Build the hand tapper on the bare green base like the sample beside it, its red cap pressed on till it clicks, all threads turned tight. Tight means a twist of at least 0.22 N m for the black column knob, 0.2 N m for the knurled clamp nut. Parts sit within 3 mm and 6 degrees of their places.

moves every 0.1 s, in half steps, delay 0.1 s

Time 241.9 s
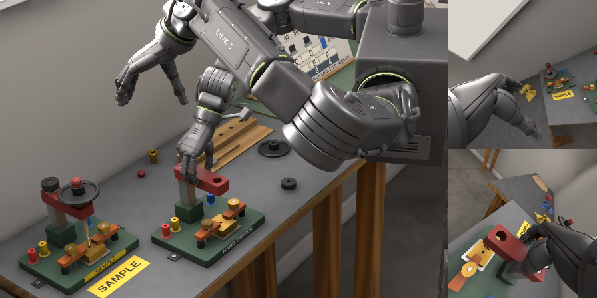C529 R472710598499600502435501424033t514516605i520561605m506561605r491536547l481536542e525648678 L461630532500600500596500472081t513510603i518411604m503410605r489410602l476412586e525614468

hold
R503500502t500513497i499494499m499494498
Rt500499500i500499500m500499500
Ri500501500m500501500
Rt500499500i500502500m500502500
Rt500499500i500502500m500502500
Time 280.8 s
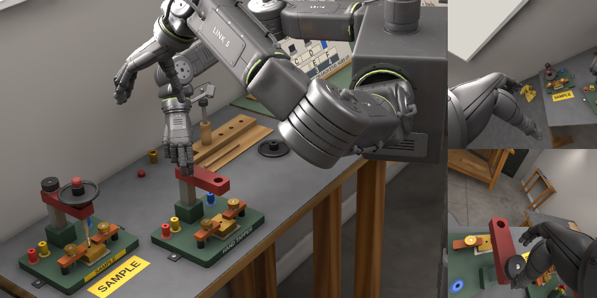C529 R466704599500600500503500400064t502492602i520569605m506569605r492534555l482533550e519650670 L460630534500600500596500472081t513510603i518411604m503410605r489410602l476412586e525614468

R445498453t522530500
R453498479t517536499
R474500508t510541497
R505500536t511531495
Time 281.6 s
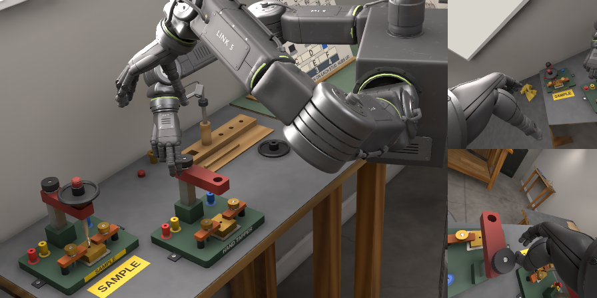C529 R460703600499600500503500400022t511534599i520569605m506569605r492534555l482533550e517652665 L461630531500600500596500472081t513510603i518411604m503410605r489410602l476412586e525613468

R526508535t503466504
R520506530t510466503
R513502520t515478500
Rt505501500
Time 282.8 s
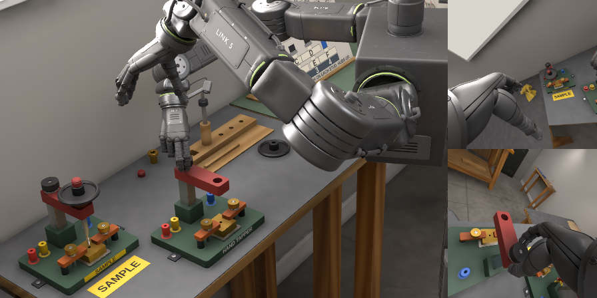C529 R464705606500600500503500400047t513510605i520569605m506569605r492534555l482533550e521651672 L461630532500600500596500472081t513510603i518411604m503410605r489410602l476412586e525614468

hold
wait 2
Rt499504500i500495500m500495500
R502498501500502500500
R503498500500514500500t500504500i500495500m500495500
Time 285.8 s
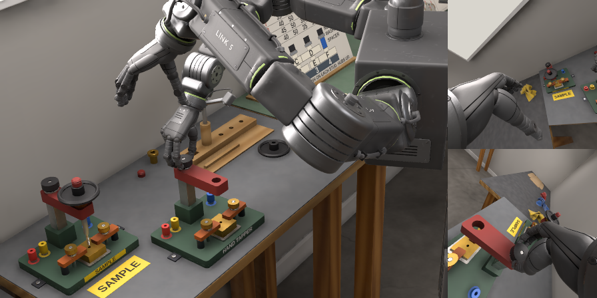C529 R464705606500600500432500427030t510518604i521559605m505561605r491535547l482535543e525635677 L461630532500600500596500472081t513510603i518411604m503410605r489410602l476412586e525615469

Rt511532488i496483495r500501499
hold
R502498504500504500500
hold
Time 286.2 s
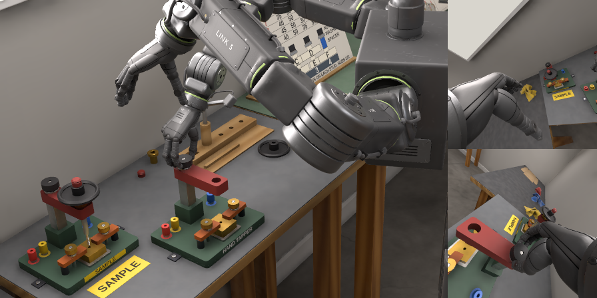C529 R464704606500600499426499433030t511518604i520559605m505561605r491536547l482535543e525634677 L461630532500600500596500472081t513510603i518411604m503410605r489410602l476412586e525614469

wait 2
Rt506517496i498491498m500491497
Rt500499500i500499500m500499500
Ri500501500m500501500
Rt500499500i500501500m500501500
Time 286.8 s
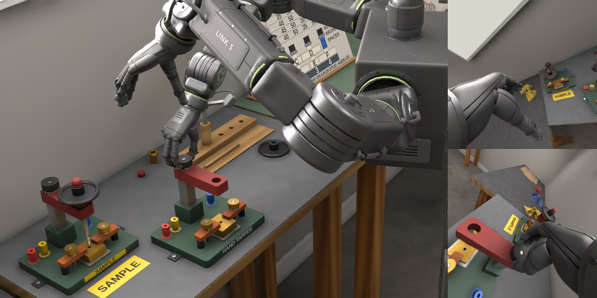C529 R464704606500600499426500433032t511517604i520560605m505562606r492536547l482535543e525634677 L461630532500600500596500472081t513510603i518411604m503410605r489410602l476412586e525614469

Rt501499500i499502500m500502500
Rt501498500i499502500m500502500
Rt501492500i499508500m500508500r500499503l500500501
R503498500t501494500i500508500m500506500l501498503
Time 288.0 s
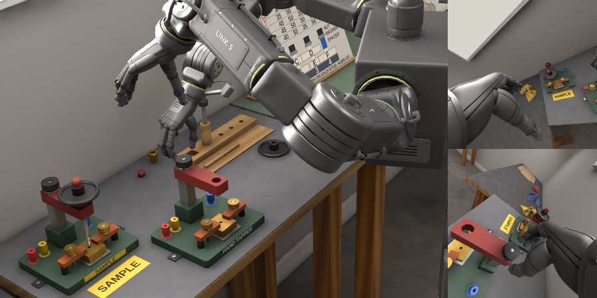C529 R463699610500600500423500436044t513512604i520568606m505567605r492534555l482533549e527631679 L461630532500600500596500472081t513510603i518411604m503410605r489410602l476412586e525615469

R465526605500548500500t500498500i500499500m501501500
R463538615502550501500t500498500
R461546621502550501500i500501500m500501500e515526524
R460550625502550501500e511526518
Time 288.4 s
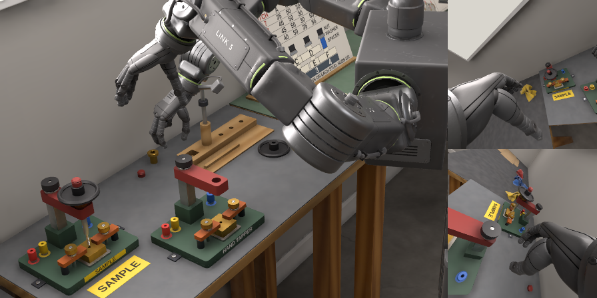C529 R457701625500600499410500456040t513513605i520566606m506566605r492534555l482533550e531632683 L461630532500600500596500472081t513510603i518411604m503410605r489410602l476412586e525615469

R459550627502552501500e507526513
R459550627500552500500
R459550627500552500500
R460550625500552500500
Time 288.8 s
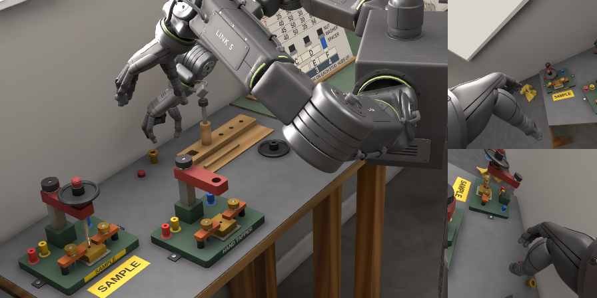C529 R450709645500600500402500482042t513512605i520566606m505567605r492534555l482533550e533636686 L461630532500600500596500472081t513510603i518411604m503410605r489410602l476412586e525615469

R458552624502552501500
R461552621502552501500e481540485
R465550609502548501500
R470548593502542501500
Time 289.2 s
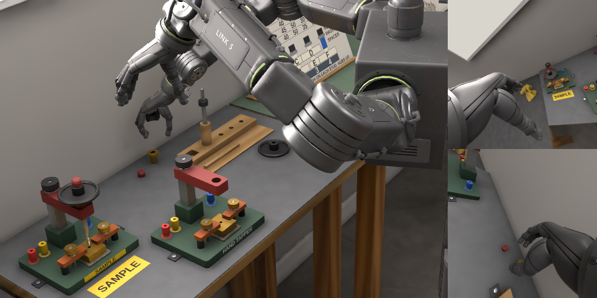C529 R443718665500600499401501511042t513512605i520566606m505566605r492534555l482533550e532643686 L461630532500600500596500472081t513510603i518411604m503410605r489410602l476412586e525615469

R477544570502530501500
R484542548502518501500
R491536528
R497528513
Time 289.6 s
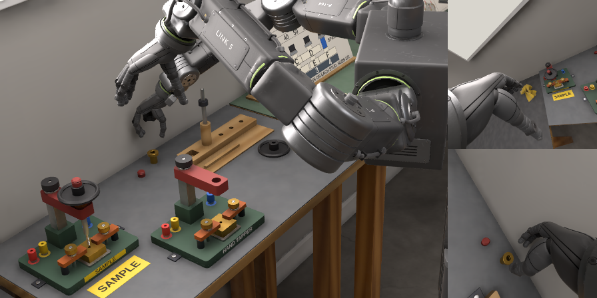C529 R439725678500600499404501529042t513512605i520566606m505566605r492534555l482533550e529649683 L461630532500600500596500472081t513510603i518411604m503410605r489410602l476412586e525615469

R501520506
hold
R503506500
R503502500
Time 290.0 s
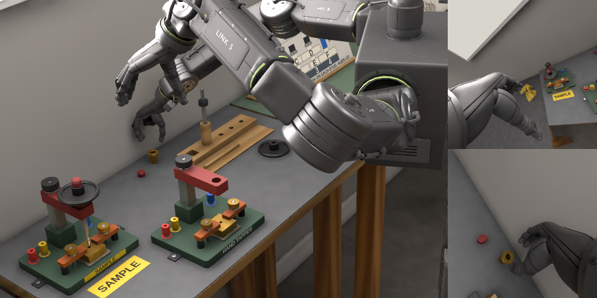C529 R438729679500600500405500531042t513512605i520566606m505566605r492534555l482533550e528652682 L461630532500600500596500472081t513510603i518411604m503410605r489410602l476412586e525615469

hold
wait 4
R502498497
hold
hold
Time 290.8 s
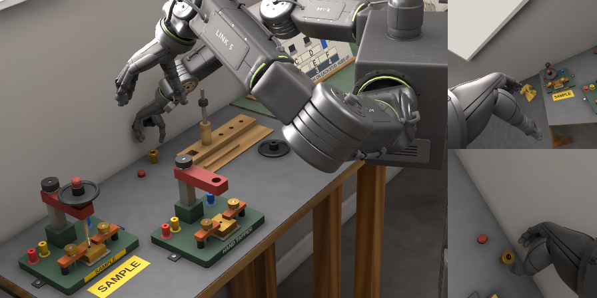C529 R438730679500600500405500531042t513512605i520566606m505566605r492534555l482533550e528652682 L461630532500600500596500472081t513510603i518411604m503410605r489410602l476412586e525615469

hold
hold
R501524498t500502500i500499500e491514486 Le497490498
R501548498t500507499i500496499m500497499r500500499e485532476
R501560498t500502500i500498500m500498500r500500501e486538472
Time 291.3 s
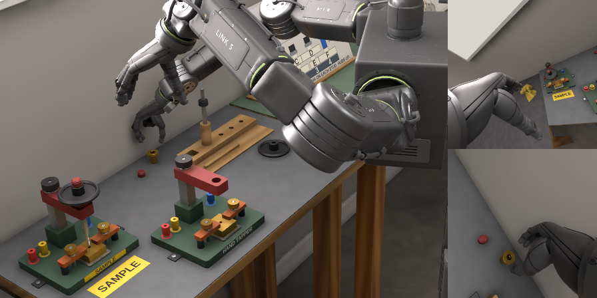C529 R438730679500600500405500531042t513512605i520566606m505566605r492534555l482533550e527652681 L461630532500600500596500472081t513510603i518411604m503410605r489410602l476412586e525615469

R503554500t500504500i500497500m500498500r500499500
R503534500t500499500i501500500r500500501
Rt500499500i501500500
Ri500501500
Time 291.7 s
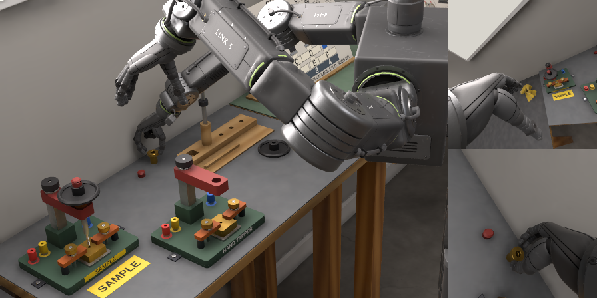C529 R438739679500600500405500531034t513517604i520563605m505564605r492533556l482533550e526658678 L461630532500600500596500472081t513510603i518411604m503410605r489410602l476412586e525614468

Rt500502500i499497500m500498500
Rt500505500i499495500m500496500
Ri500495500m500496500
Rt500504500i500495500m500496500
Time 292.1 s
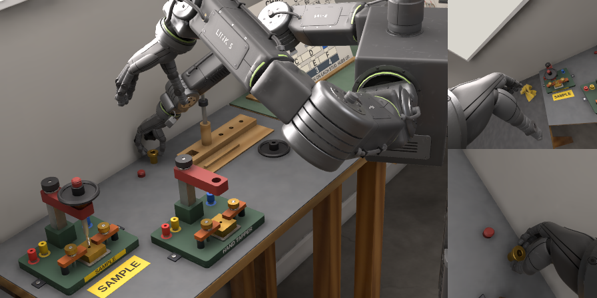C529 R438740679500600500405500531032t513517604i520561605m505562605r492534556l482533550e525658677 L461630532500600500596500472081t513510603i518411604m503410605r489410602l476412586e525614468

Rt500504500i500495500m500496500
Rt500499500i500499500m500496500
Rm500496500
Rt500507499i500496499m500499500r500500499
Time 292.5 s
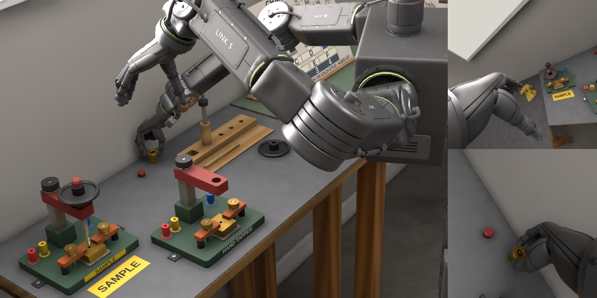C529 R438740679500600500405500531026t513519605i520557606m505558605r492534556l482533550e525658677 L461630532500600500596500472081t513510603i518411604m503410605r489410602l476412586e525614468

Rt501515496i499493498m500497498r500500497l500500498
Rt501512498i499494499m500498499l501500498
R505496496t501512497i499494498m500496498r500500497l501500498
R511476486500498500500t501512497i499493498m500495498l501500498
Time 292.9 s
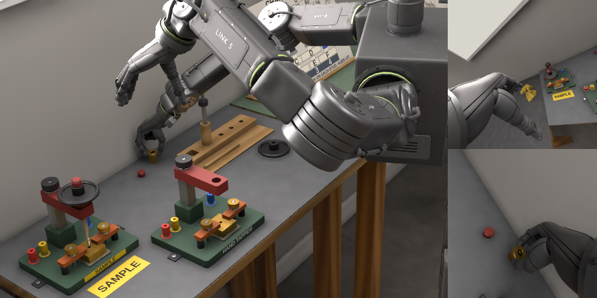C529 R438740679500600500405500531024t512521604i520557605m505558605r492534554l482533548e525658677 L461630532500600500596500472081t513510603i518411604m503410605r489410602l476412586e525614468

R519456469500494500500i499492498r500500498
R530436445500480500500t502513497r500500498l500500498
R543428420500466500500t502514496i499492498m500494498r500500498l500500498
R554424400500458500500t502516496i499491498r500500498e529436537
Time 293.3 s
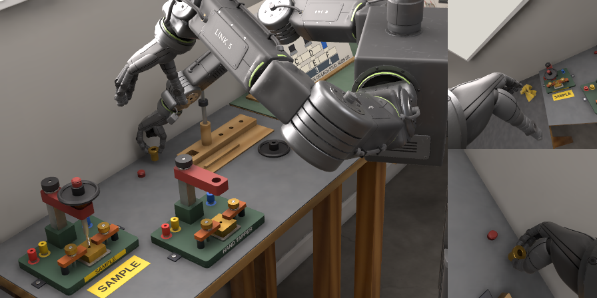C529 R440735675500600500404500528024t512521604i520557605m505557605r492534551l483533546e527653680 L460630532500600500596500472081t513510603i518411604m503410605r489410602l476412586e525614468

R561424388500454500500t502517495i499490497m500493497r500500498l500500498e524438528
R561424383500452500500r500501498e520440520
R563424382498452499500m500493498l500501499e517440513
R563426382498452499500e514448508
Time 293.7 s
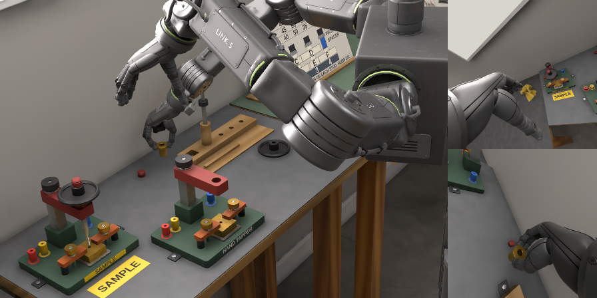C529 R448723659499600501400499504023t512521604i521556605m505557604r492534549l482533544e532643686 L461630532500600500596500472081t513510603i518411604m503410605r489410602l476412586e525614468

R564426380498452499500e510448503
R564426380498452499500r499501499l500501499e505450496
R563424382498452499500e500444487
R563424382498452499500
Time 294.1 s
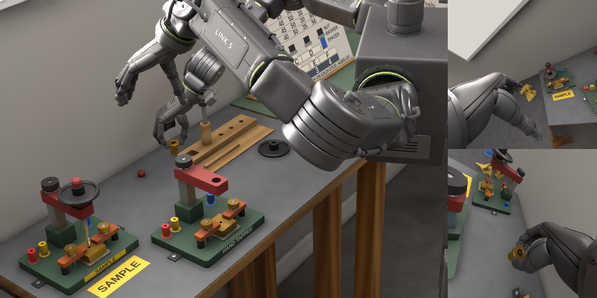C529 R457712640499600501402499479023t512521604i521556605m505557605r492535548l482534543e534635687 L461630532500600500596500472081t513510603i518411604m503410605r489410602l476412586e525614468

R563424382498452499500
R562426379500452500500
R563428382500452500500
R560436385500450500500
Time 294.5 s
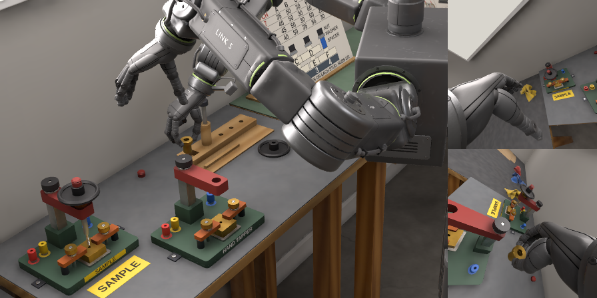C529 R466700621499600500411500455023t512521604i521556605m505557605r491535547l482535543e533627684 L461630532500600500596500472081t513510603i518411604m503410605r489410602l476412586e525614468

R558446391498448499500e481464463
R552460399498448499500
R548476408498452499500t503517495r500501499
R543506417498466499500
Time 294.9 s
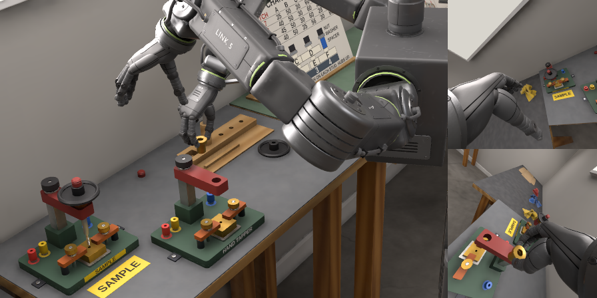C529 R475691604499600501426500432023t512521604i521556605m505557605r491535547l482535543e530621679 L461630532500600500596500472081t513510603i518411604m503410605r489410602l476412586e524614468

R540534428498480499500
R530548447
R520548470
R510536487
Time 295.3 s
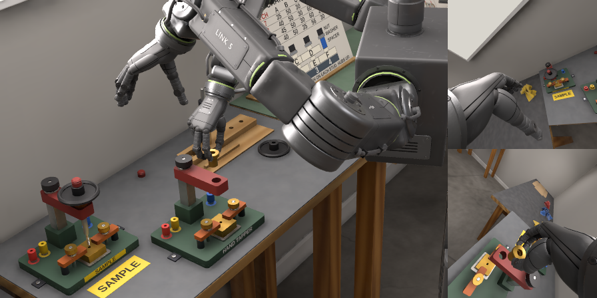C529 R481694592500600500437500422023t513521604i521556605m505557605r491536547l482535543e525622673 L461630532500600500596500472081t513510603i518411604m503410605r489410602l476412586e524614468

R505526496
R503514502
R503508502e496504495
R503504502e498500496
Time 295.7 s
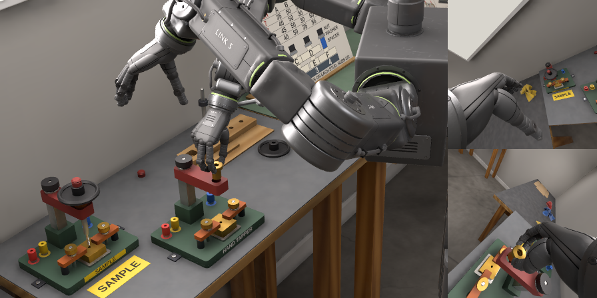C529 R482699590500600500438500422023t513521604i521556605m505557605r491536547l482535543e523625671 L461630532500600500596500472081t513510603i518411604m503410605r489410602l476412586e524614468

Re500496497
hold
hold
hold
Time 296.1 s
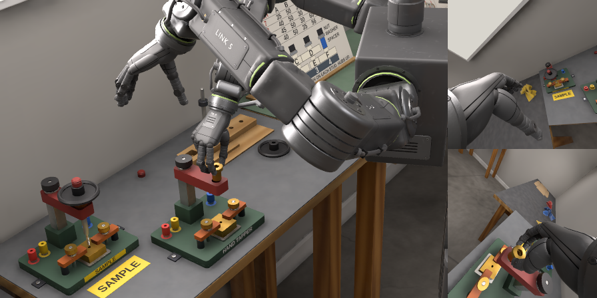C529 R482700590500600500438500422023t513521604i521556605m505557605r491536547l482535543e523625671 L461630532500600500596500472081t513510603i518411604m503410605r489410602l476412586e525614468

hold
hold
hold
hold
R503500502
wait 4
R502498501
R500498503499500502500
R500500503497500500500
R500502503
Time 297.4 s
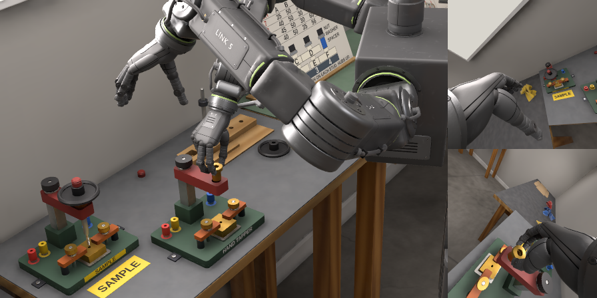C529 R482700590500600500438500422023t513521604i521556605m505557605r491536547l482535543e523625671 L461630532500600500596500472081t513510603i518411604m503410605r489410602l476412586e525614468

R502504501
R502506501
R502506501
R503508502
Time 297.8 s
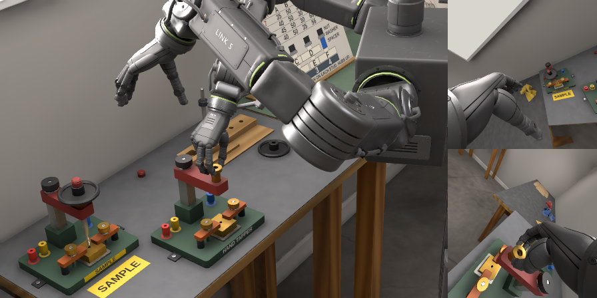C529 R481701590500600499438499422023t513521604i521556605m505557605r491536547l482535543e523626672 L461630532500600500596500472081t513510603i518411604m503410605r489410602l476412586e525614468

R504510501
R504512501
R504512501
R502512501
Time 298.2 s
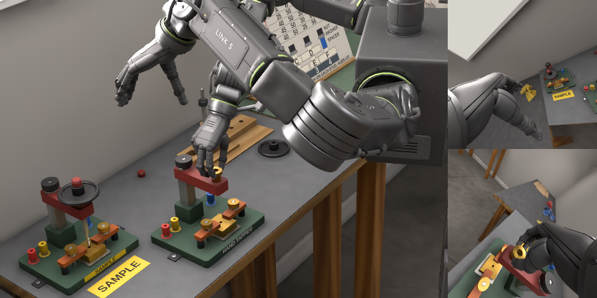C529 R481703590500600499438499422023t513521604i521556605m505557605r491536547l482535543e523627672 L461630532500600500596500472081t513510603i518411604m503410605r489410602l476412586e525614468

R502512501
R502512501
R504512501
R504510501
